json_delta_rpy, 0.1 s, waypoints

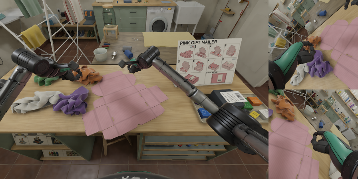R 578 -1 163, 9 3 -100, 94 33 10, 0, tips 33 78 95, 28 110 122, 6 40 64, -10 37 59, -22 37 55. L 472 283 200, 2 4 -100, -100 -2 -2, 0, tips 33 -78 94, 28 -110 121, 6 -40 64, -10 -37 59, -22 -38 54. Base. Head 0 46. Camera 93 -1 571, 68 0 -73, 0 -100 0

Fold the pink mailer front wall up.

{"right": {"position": {"x": 27.6, "y": -27.4, "z": -53.0}, "rotation": {"roll": 0.2, "pitch": -0.5, "yaw": -1.4}, "thumb": {"thumb_x": -0.1, "thumb_y": 0.0, "thumb_z": 0.0}, "middle": {"middle_x": 0.0, "middle_y": 0.0, "middle_z": -0.1}, "ring": {"ring_x": 0.0, "ring_y": 0.2, "ring_z": 0.8}, "little": {"little_x": 0.3, "little_y": 0.0, "little_z": -0.1}}, "left": {"position": {"x": 6.0, "y": -27.1, "z": -68.0}, "rotation": {"roll": 1.2, "pitch": -1.1, "yaw": 0.5}, "thumb": {"thumb_x": 0.0, "thumb_y": 0.1, "thumb_z": 0.1}, "middle": {"middle_x": 0.0, "middle_y": 0.4, "middle_z": 0.1}, "ring": {"ring_x": 0.2, "ring_y": -0.4, "ring_z": 0.9}, "little": {"little_x": 0.2, "little_y": 0.1, "little_z": 0.6}}, "base": {"forward": 0.1, "left": 0.0, "turn_left": 0.0}, "head": {"pan": 0.1, "tilt": 0.0}}
